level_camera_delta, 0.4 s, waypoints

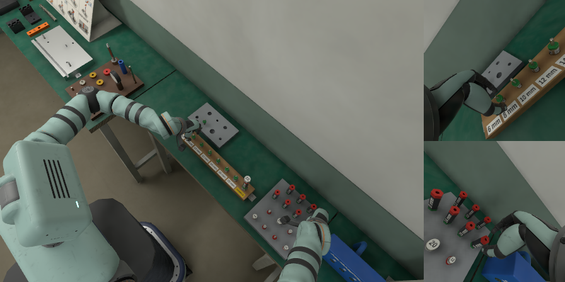R 311 934 189, 0 100 0, 72 0 69, 19, tips 13 17 104, 13 61 105, 5 37 63. L -74 990 528, 0 100 0, -73 0 -68, 17, tips 13 -19 105, 13 -60 105, 5 -37 62. Base. Camera 1836, 0 89 45, 100 0 0

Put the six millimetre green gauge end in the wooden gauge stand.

R500500500t500500500i500500500m500500500 L508448514500500500499t500500500i500501500m500499500 B500500500
